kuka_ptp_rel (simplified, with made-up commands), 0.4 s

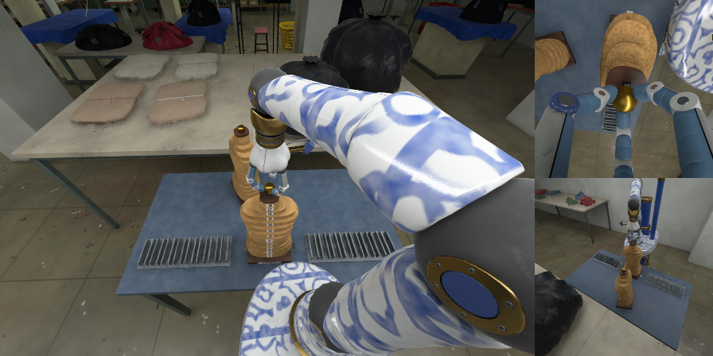R joints -25 -9 -6 112 -1 77 -136, 350 95 395, 0 0 -100, -91 42 0, 21, tips 0 -16 146, 17 10 146, -18 10 146. Torso joints 506. Base. Head -7 49. Camera 18 142 807, 66 -8 -75, -12 -99 0

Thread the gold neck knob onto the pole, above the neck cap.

PTP_REL {A1 0.06, A2 0.33, A3 -0.08, A4 1.38, A5 0.01, A6 -1.69, A7 -0.11}
GRIP(6.6)
SET_middle({middle_x 0.4, middle_y 1.1, middle_z 0.0})
